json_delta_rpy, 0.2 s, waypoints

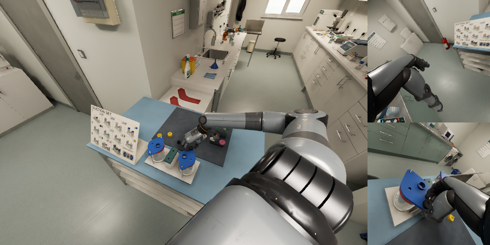R 440 -363 167, 0 0 -100, 43 90 0, 32, tips 17 22 124, 26 71 125, 6 71 125, -13 40 67. L 371 481 600, 0 0 -100, -100 0 0, 96, tips 17 13 122, 29 -106 123, 6 -107 125, -18 -107 121. Base. Head -38 45. Camera 114 -51 826, 56 -44 -71, -62 -79 0

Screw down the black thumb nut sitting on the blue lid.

{"right": {"position": {"x": -0.1, "y": 0.2, "z": 0.1}, "grip": 0.32, "thumb": {"thumb_x": 0.0, "thumb_y": 2.0, "thumb_z": 0.0}, "index": {"index_x": 0.0, "index_y": -2.0, "index_z": 0.0}, "middle": {"middle_x": 0.0, "middle_y": -2.5, "middle_z": 0.0}, "ring": {"ring_x": -0.1, "ring_y": 0.0, "ring_z": 0.1}}, "left": {"position": {"x": 0.0, "y": 0.3, "z": -0.1}}, "base": {"forward": 0.1, "left": 0.0, "turn_left": 0.0}, "head": {"pan": 0.1, "tilt": 0.0}}
